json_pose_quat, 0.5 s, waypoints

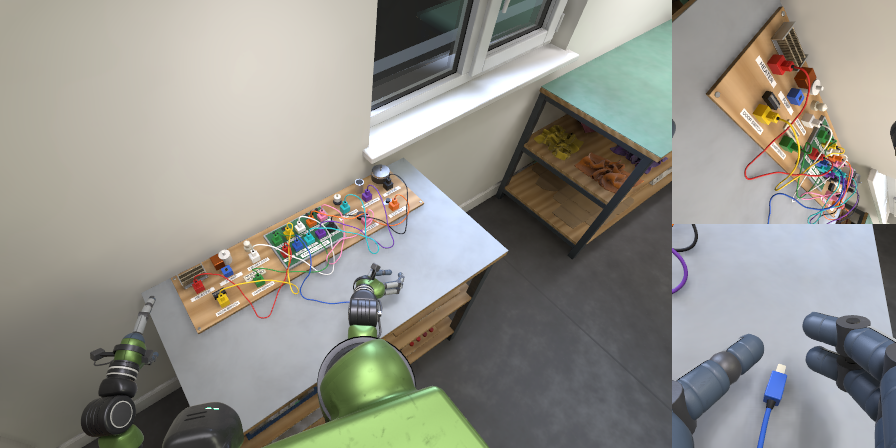R 406 -593 865, 9 -90 -43, -94 -22 25, 24, tips 0 -21 146, 12 20 146, -12 20 146. L 564 68 1028, 69 -37 -63, 45 -47 76, 126, tips 0 75 145, 12 -74 147, -12 -74 147. Base. Camera -49 -93 1995, 51 -33 -79, -56 -83 -2
{"right": {"position": [0.406, -0.593, 0.865], "rotation": [0.410, 0.699, -0.473, 0.345], "gripper": 0.024, "thumb": [0.000, -0.021, 0.146], "index": [0.012, 0.020, 0.146], "middle": [-0.012, 0.020, 0.146]}, "left": {"position": [0.564, 0.068, 1.028], "rotation": [0.347, 0.816, 0.383, 0.259], "gripper": 0.126, "thumb": [0.000, 0.075, 0.145], "index": [0.012, -0.074, 0.147], "middle": [-0.012, -0.074, 0.147]}, "base": [0.000, 0.000, 0.000]}

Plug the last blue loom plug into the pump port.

{"right": {"position": [0.404, -0.588, 0.814], "rotation": [0.409, 0.700, -0.472, 0.346], "index": [0.012, 0.019, 0.147]}, "left": {"rotation": [0.346, 0.816, 0.383, 0.260], "middle": [-0.012, -0.075, 0.147]}}
